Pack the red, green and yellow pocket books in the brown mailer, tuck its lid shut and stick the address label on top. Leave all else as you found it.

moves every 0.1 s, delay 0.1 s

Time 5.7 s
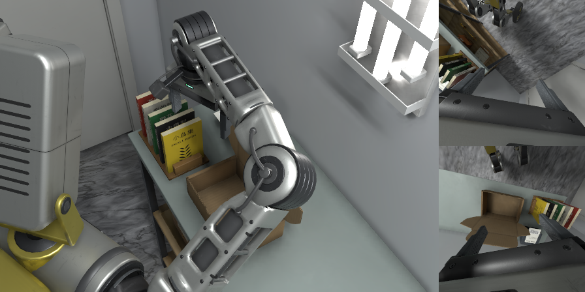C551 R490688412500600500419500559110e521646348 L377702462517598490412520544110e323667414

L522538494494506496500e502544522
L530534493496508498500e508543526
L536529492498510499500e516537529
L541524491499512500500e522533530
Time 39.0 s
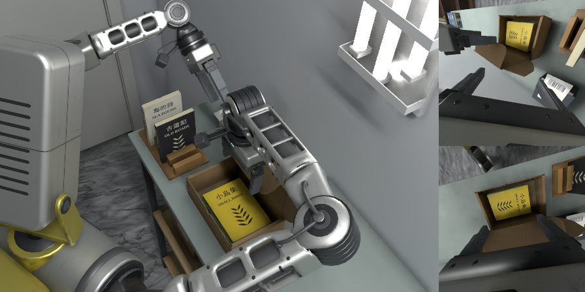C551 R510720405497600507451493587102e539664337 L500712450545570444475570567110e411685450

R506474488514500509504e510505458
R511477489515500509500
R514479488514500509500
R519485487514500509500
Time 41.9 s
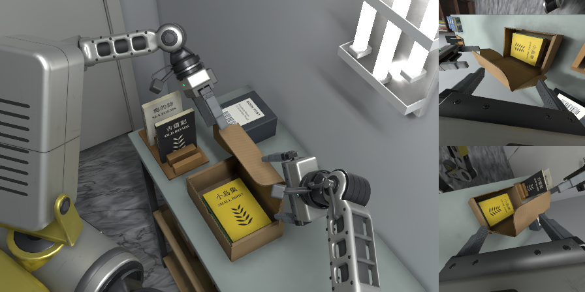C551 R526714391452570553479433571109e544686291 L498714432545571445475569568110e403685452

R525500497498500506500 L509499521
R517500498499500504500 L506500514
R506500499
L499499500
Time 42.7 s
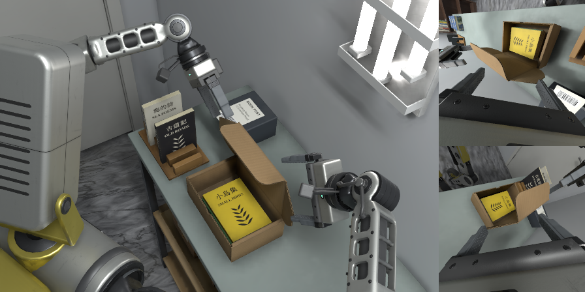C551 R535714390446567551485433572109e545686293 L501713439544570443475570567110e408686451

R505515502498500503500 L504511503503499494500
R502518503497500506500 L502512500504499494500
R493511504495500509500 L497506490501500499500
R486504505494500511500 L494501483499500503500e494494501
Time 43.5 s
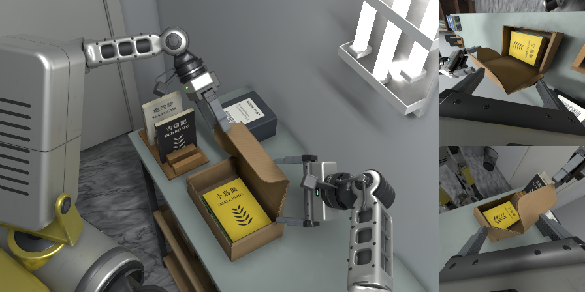C551 R528720394430558541500443582109e547687302 L500717431543571444473569567110e405686452

R486504514495501511500 L504501479495500507500
R487504515496501508500 L505502480495500506500
R487504514498500504500 L505503481
R486505509500500499500 L500505483501500497500
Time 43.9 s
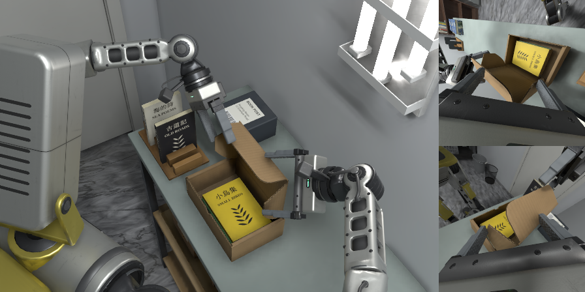C551 R522721399424552538507448585109e548688308 L501718422537571440467571563110e409685450

R486508501502500495500 L492509487505500490500
R487510495504500493500 L485511490508500486500
R487513493504500491500 L484513491508500485500
R488514493505500490497 L485514492508500485500
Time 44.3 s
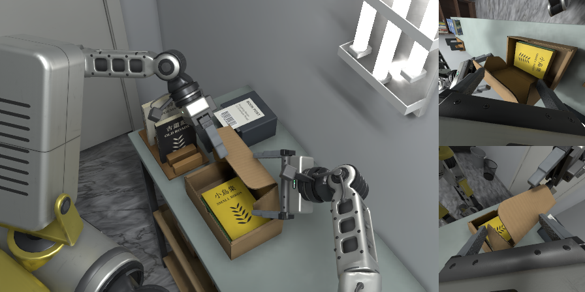C551 R517724399427555541503443582110e548688306 L497721418547570446478569569110e401687453

R489514493505500490500 L486515493508500484500
R490515492504500490500 L487515493508500484500
R490516492504500490497 L488517493509500485500
R491517493504500489493 L489518493509500485500
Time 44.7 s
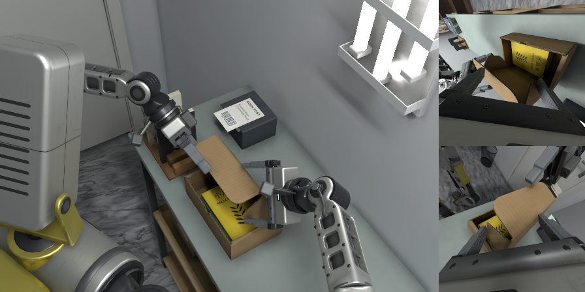C551 R512730396437562546494436577105e547689299 L491729414565562456494562578110e385693455

R493518493505500489500 L490518494508501485500e479509499
R493517493505500489493e497500488 L491519495508501485500
R494518493505500490500e497498490 L493520496508500485500
R495513495504500492500e498500492 L494515496506500488500
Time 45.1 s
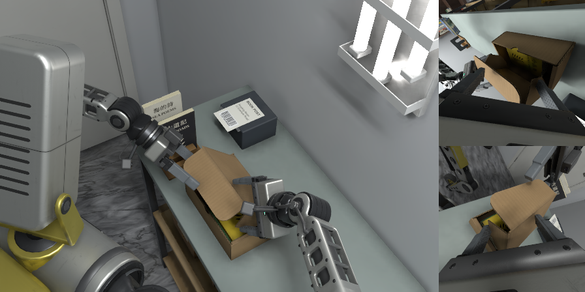C551 R509736394446567551485433573094e546689295 L487736412576553462506553585110e378695455

R498507497 L497507497503500494500
hold
hold
L501500499500501500500
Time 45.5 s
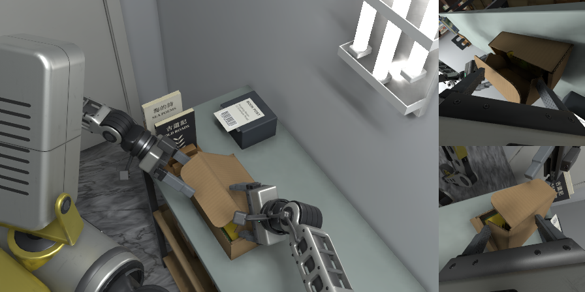C551 R509738393450568553482432571094e545690293 L486739412580548464510548587110e375698454

hold
hold
L500500500
hold
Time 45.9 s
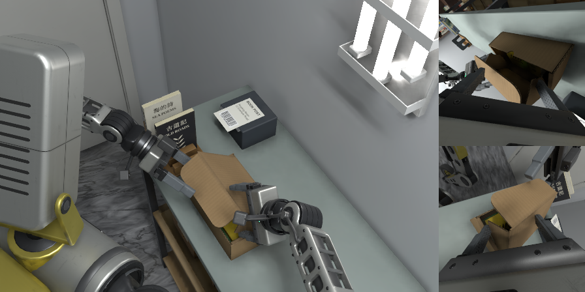C551 R509738392449568553482432571094e545690293 L486739411580548464510548587110e375698454

hold
hold
R500500499497498498508 L498501504502497501500
R501500498494496496516 L496501508505493503500
R502500498492496495500 L495501510506492503500
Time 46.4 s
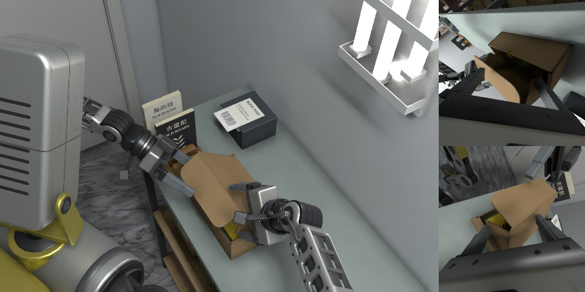C551 R509738392450571550479434572110e546689295 L485739413580550467507547588110e374698454

R502500498491496495500 L495502510505491504500
R501498497489495493500 L499505510505490508500
R502496496487495492500 L503508509505489512500
R501497497487496493500 L504509507504490515500
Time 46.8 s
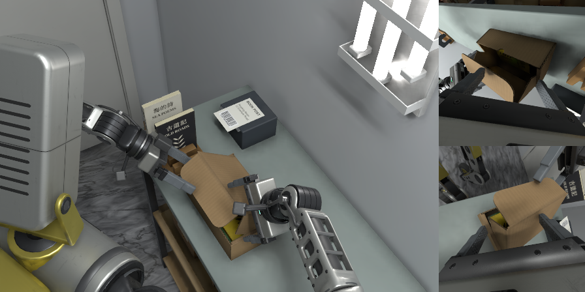C551 R510738391453579538471445578110e547686299 L484740416579558481493540591110e374700454

R500499498490497494500 L502510505503491517500
R499501498 L501509503500493517500
R498504498498499499500 L502510503498495518500
R496506498 L503510503496497517500
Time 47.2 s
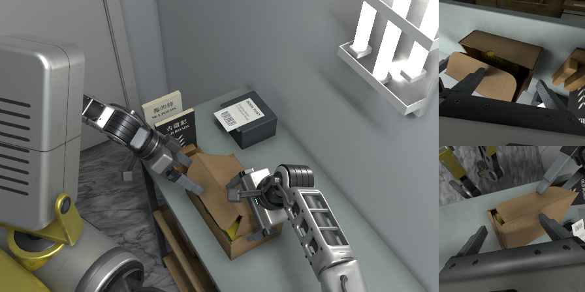C551 R510737390458587525464459584110e547682306 L485744418566575492473533590110e385696455

R496507498 L503510503495498516500
R494510497 L500511501495499512500
R493513496 L497513498496499508500
R494514496 L495515497
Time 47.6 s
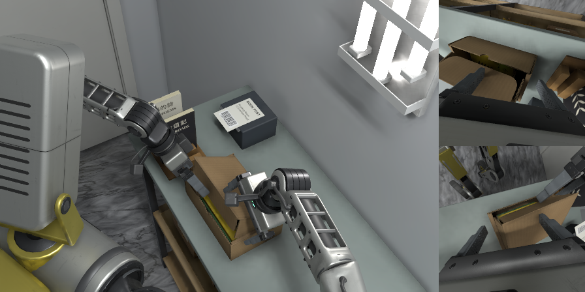C551 R508740389458587525464459584110e548684306 L485748419547588488463532587110e394694454

R495512497e500500501 L495513497499500501500e498502500
R497507498 L497507498
L499502500
hold
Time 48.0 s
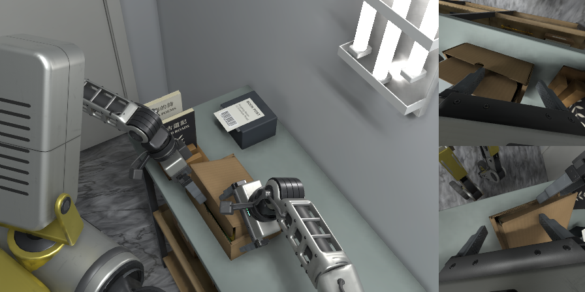C551 R506744388458587525464459584110e548684306 L483753418545588487462532587110e394694455

hold
R499504500 L491497498
R498508499 L482493495500499500484
R496513498 L481487494500499501500
R496518498 L483481494500500502460
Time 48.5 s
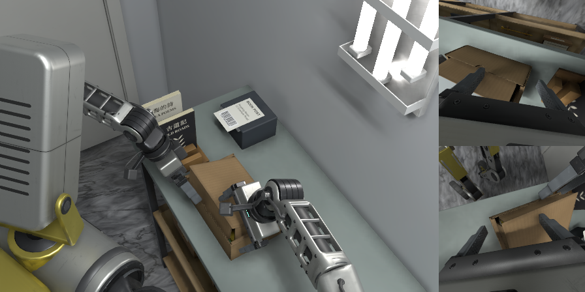C551 R506746388458587525463459584110e548685306 L478751416545588487462532587095e389693455

R496521498 L478473492501499506500
R497521498 L471466489501498510478
R499518499 L468464487502498514500
R499513499 L469467487502498515489
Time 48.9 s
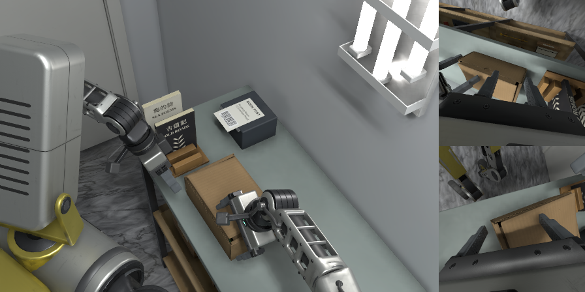C551 R504753387458587525464459584110e548687307 L470740413538592489458528586046e386687455

R500496498 L475474489502499513500e503473496
R502480498 L482481492501499509500
R505463501499500498500e498485495 L490490496
R508457506498500496497e498480503 L496497499500500502500
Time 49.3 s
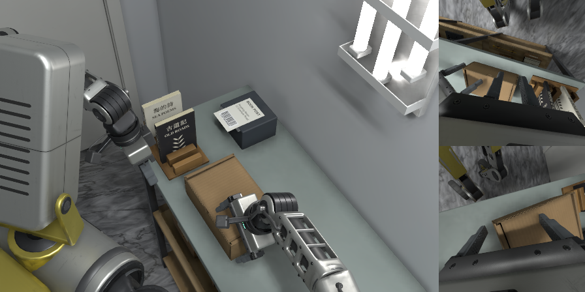C551 R505750386458588524463459584110e548685305 L459728409522597492452518586035e387675453

R515470521495499492500e499478526
R523489537493498487497e498479550
R527502545491498485500e494481562
R527505546491498484497
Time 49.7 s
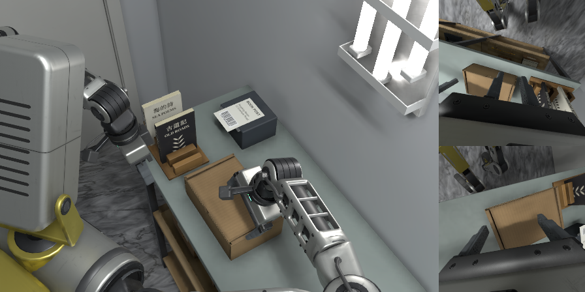C551 R511740394468593518458469585104e547678316 L458728409520598492452517586035e387675453

R528506546491498484500
R527508545492498484500
R522518538494498486500
R516528528495498489500
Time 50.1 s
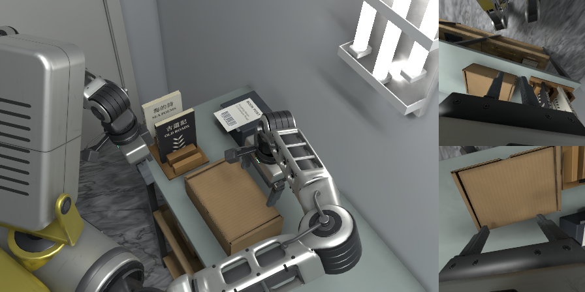C551 R522742414490599505451491587101e541674342 L458728409520598492452517586035e387675453

R508536514497499494500
R500537502
R492525494
R486510491e501498498
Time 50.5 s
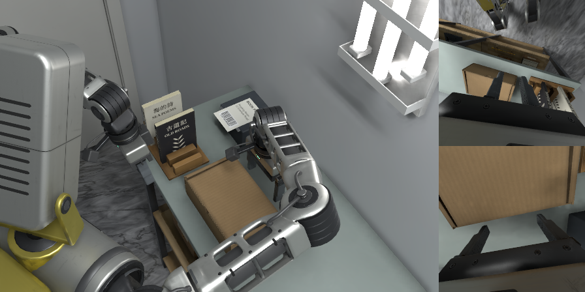C551 R525757421500600499449501586101e537681353 L458728409520598492452517586035e387675453

R485502491
R486501492
R492501495
R497500498
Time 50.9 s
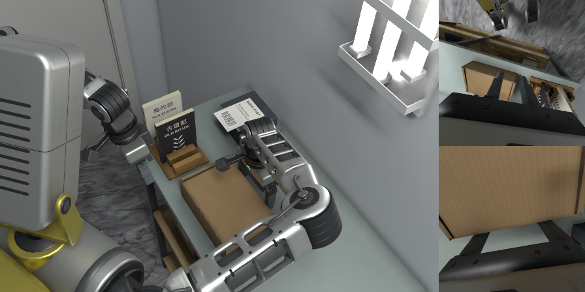C551 R520758418500600500449500586101e537679352 L458728409520598492452517586035e387675453

hold
hold
R505490503
R510479507501500500496
R510471510504501502500
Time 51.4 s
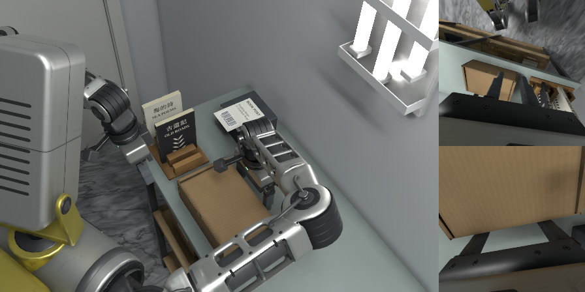C551 R520757418500600500449500586101e537678352 L458728409520598492452517586035e387675453

R505471511507501506496
R500481513510501509500
R496495514513501510495
R495502514514502511500
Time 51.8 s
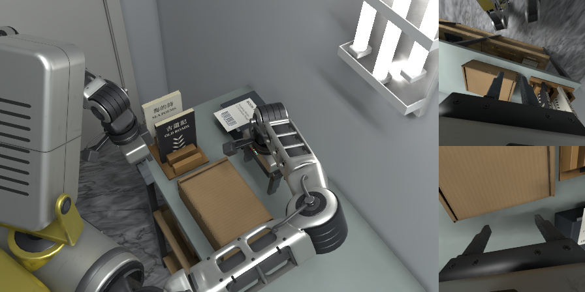C551 R522746422492599509451488586093e539676348 L458728409521598492452517586035e387675453

R495501514515502511495
R494501514515501512500
R494501514515501512496
R495500514514502511500e506514488
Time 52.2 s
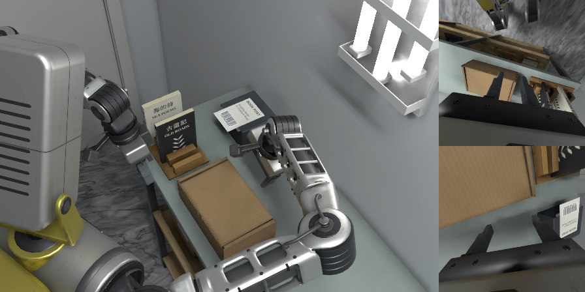C551 R520747428477593530457463582083e543683342 L458728409521598492452517586035e387675453

R495499514514502511495e505514489
R495499514515501512500
R495500513515501512496
R496500513515502511500
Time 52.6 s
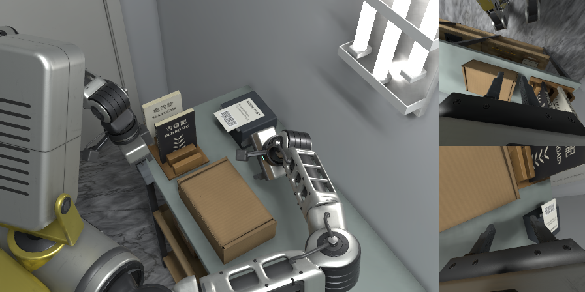C551 R517746435461577551468437571070e546693336 L458728409521598492452517586035e387675453

R495499513515502511495
R496498513514502512500
R496498513514502512495
R496498513515501511500
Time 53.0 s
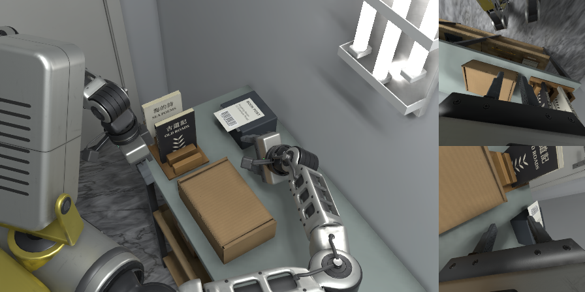C551 R516746440452557567482419556060e546704333 L458728409521598492452517586035e387675453

R496498512515501511496
R496498512515502512500
R496498513514502511496
R493500517514502510500
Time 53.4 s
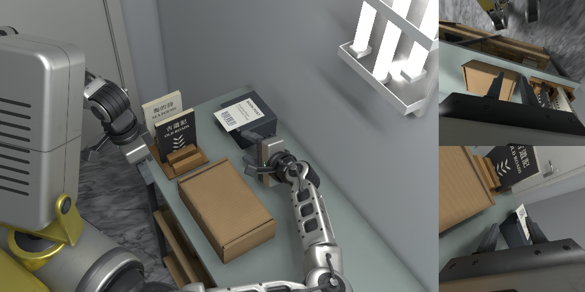C551 R514745445446536576496408540056e543715332 L458728409520598492452517586035e387675453

R489501521513501510500
R487504522508501507500
R487505520e484517518
R492503512e490510511
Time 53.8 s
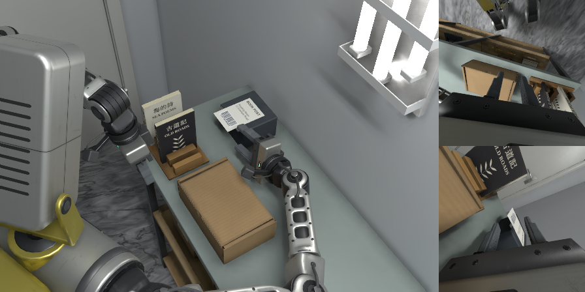C551 R510746454444514582510403523052e534730339 L458728409520598492452517586035e387675453

R497502504e496504504
hold
hold
R493500510 L500500500
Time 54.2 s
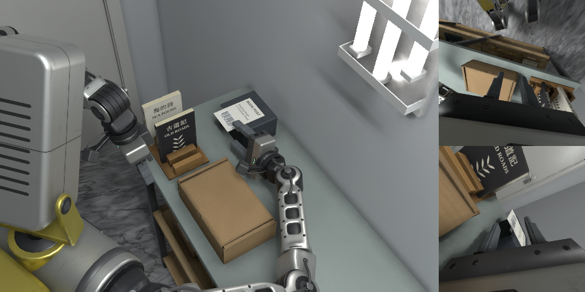C551 R508747456445514582510403524052e533731340 L458728409521598492452517586035e387675453

R487500520500500500494
R485499522
R489498516500500500494
R493498510
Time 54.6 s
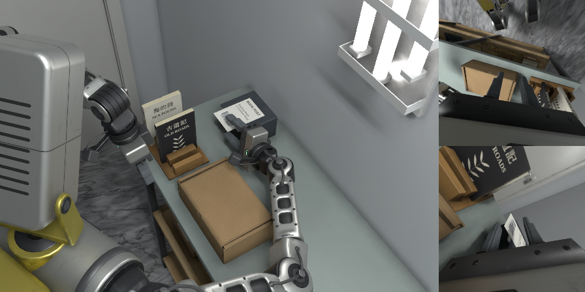C551 R503746464444514582510403523040e530731347 L458728409520598492452517586035e387675453

R496499505
hold
R500499500
R500499500500500500460
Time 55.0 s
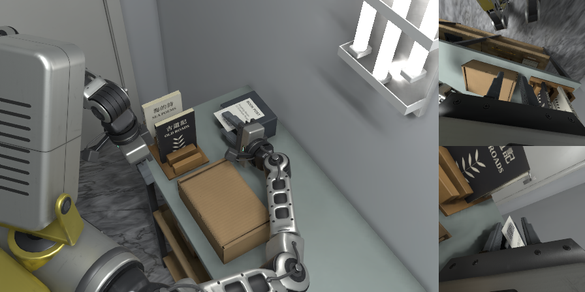C551 R502746465445514582510403523040e529731349 L458728409520598492452517586035e387675453

hold
hold
hold
hold
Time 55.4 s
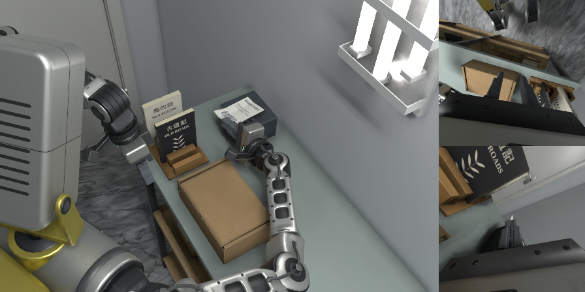C551 R502746465445514582510403523000e529731349 L458728409520598492452517586035e387675453

R502498501499500503500
R503496501498500506500
R503494502497500508500
R503494502497501508500
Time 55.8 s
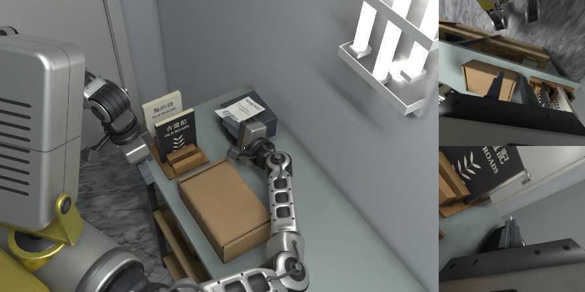C551 R503744466444512582517405526000e529730349 L458728409520598492452517586035e387675453

R503494502497501508500
R503494502497500509500
R503494502497500509500
R504493502497501508500
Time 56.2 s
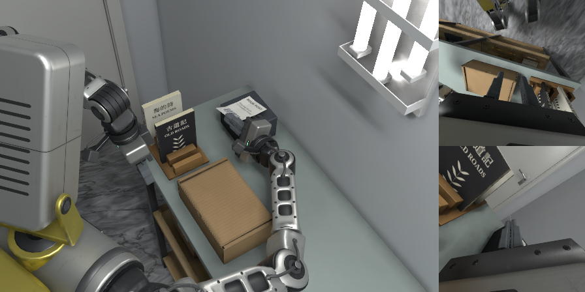C551 R504742467443509582529409530000e528730350 L458728409520598492452517586035e387675453

R506487503499501507500
R508480504501502505500
R508473505504502502500
R509470502507503499500
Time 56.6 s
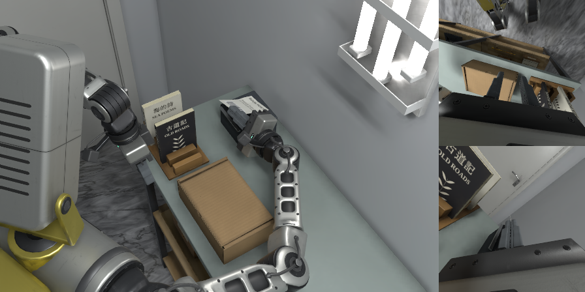C551 R507734468444504583536411528000e529728351 L458728409520598492452517586035e387675453

R510473489508502497500
R514479474507502496500e517499472
R521488462505501497500e520499461
R524495455
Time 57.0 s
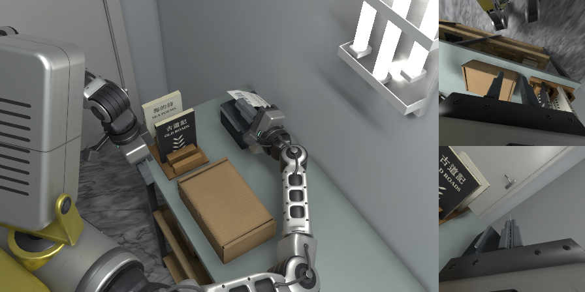C551 R513725459447498585532407518000e535727341 L458728409520598492452517586035e387675453

R523499451501499499500
R517500448
R507502446501499499500
R496504446
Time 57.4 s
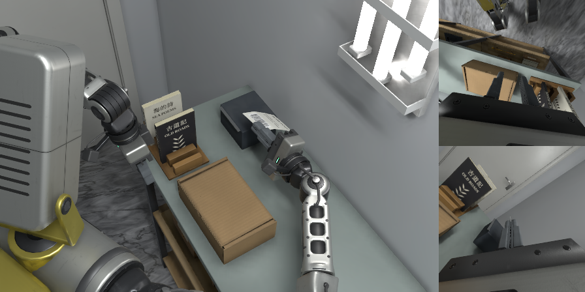C551 R521725440446498584531407518000e540727325 L458728409521598492452517586035e387675453

R485506449
R477507451500499500500e491505451
R472507452500498500500e485509453
R471507453e481510454
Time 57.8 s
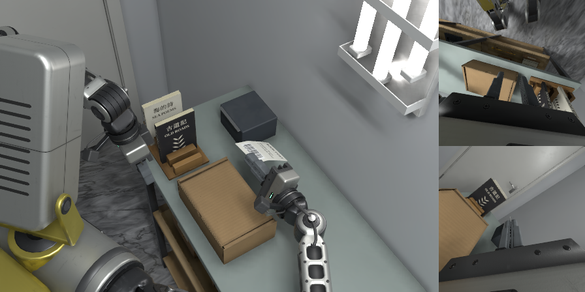C551 R514727418446498584530406518000e539728303 L458728409521598492452517586035e387675453

R471508454501499499500e478508455
R472507457e475507457
R478506465e477506466
R485505475e481505476
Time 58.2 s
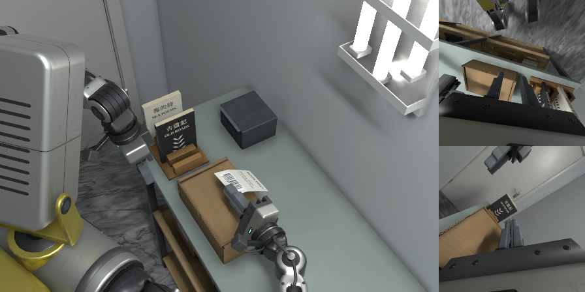C551 R502730400445498583529406517000e530731284 L458728409521598492452517586035e387675453

R492503487e489504487
hold
hold
hold
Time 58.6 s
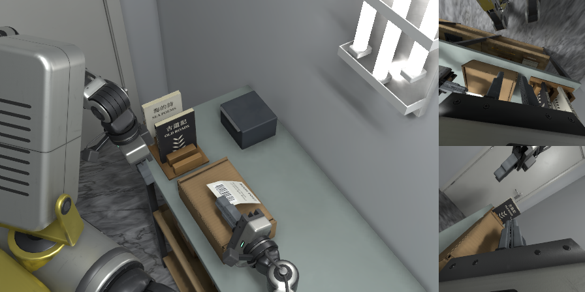C551 R499731395445498583529406517000e525732277 L458728409520598492452517586035e387675453

R500503500500501500500 L512500504500500502500
R500506500499502501500e494505498 L525501510500500503500
R502508500497501504500e492508499 L538503515500500505500
R501508500495500507500e494506500 L545503518500500506500
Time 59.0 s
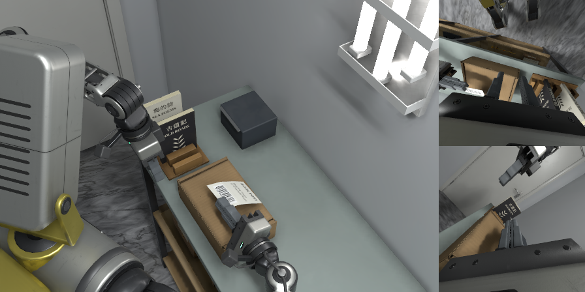C551 R499732395446498584531406518000e524733276 L465728411517598492451516586035e392675453

R499510499494500510500e497503499 L550503518500500507500
R496512498493500511500e497501497 L551504516501500506500
R495512497493500511500e496501496 L551507508502502505500
R495511496494500511500e496501496 L552509499503504505500
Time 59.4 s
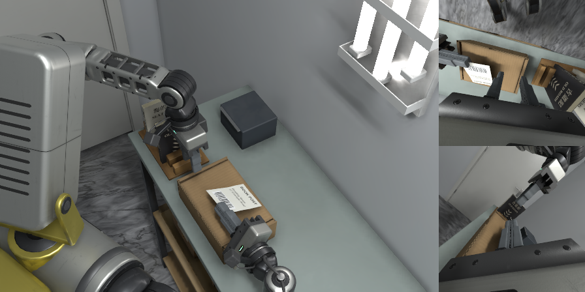C551 R498737394446498584545415527000e522735276 L489730419507599492451510586035e417676446

R497510498494500511500e498501498 L550513488504507504500
R499508500493500510500 L546517479504509503500
R500507500493500510500 L540522475504509501500
R501507500493500511500 L533527476504507501500
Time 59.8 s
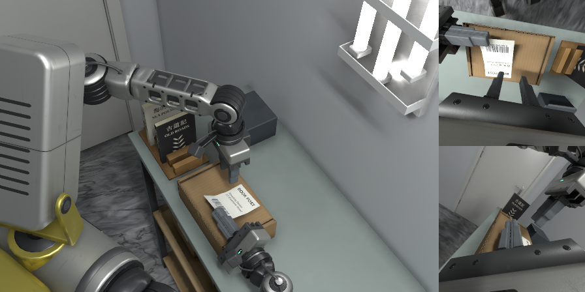C551 R497741394447498585558426535000e522735275 L508737411500600497460503592035e438681431

R502506501492500513500 L520528485503505500500
R503504502492500514500 L509526493
R502502502495500509500 L502522499
L500517499
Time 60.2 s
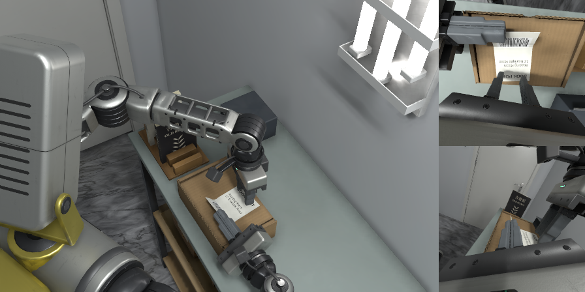C551 R498743394447498585569441541000e522734276 L514748407500600500464500593035e444687425

L500510500
L499503500
L495496497e497493503
L490490494
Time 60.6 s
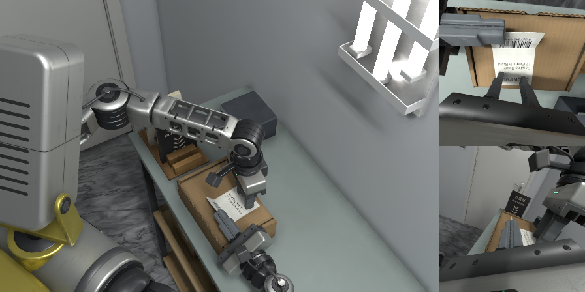C551 R498743394447497585569441541000e522735276 L513749407500600500464500593035e443687426

L485492492
L484501491
L490509494
R500500500500500500513 L497512498
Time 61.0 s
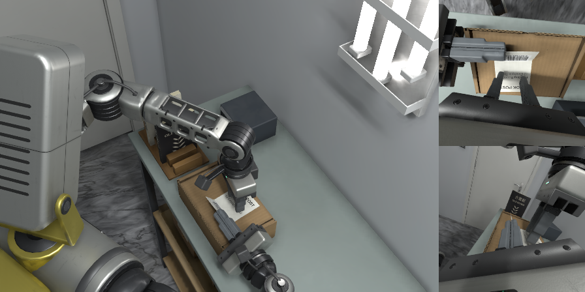C551 R498743394447497585569441541000e522735276 L508748404500600500464501593035e441685429

R501499501 L500509500
R501498501
R500495500
R497492498
